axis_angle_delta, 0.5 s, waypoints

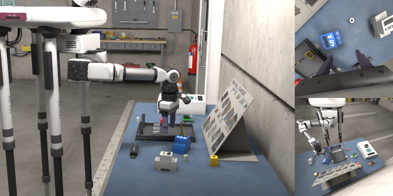R 653 -155 111, 1 0 -100, -17 -99 0, 70. Base. Camera 930 -1508 584, -26 94 -24, 96 27 1

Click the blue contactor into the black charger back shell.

position: 2.4 1.4 -2.1
base: 0.0 0.0 0.0
